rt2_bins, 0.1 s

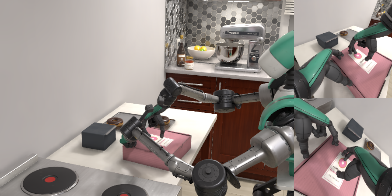R 559 8 85, -18 1 -98, 98 -2 -18, 52, tips 15 17 125, 25 93 125, 6 76 125, -10 40 66, -21 39 59. L 577 99 81, -30 -56 -77, -87 50 -2, 88, tips 15 6 125, 24 -100 126, 7 -94 125, -10 -40 66, -22 -39 59. Base. Camera 103 1293 681, 34 -89 -30, -93 -36 0

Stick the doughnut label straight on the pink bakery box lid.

0 128 128 128 128 128 128 164 128 128 128 128 126 128 128 128 128 128 128 128 128 128 128 128 128 128 128 128 128 17 128 128 128 128 128 128 128 127 128 128 128 128 128 128 128 128 128 128
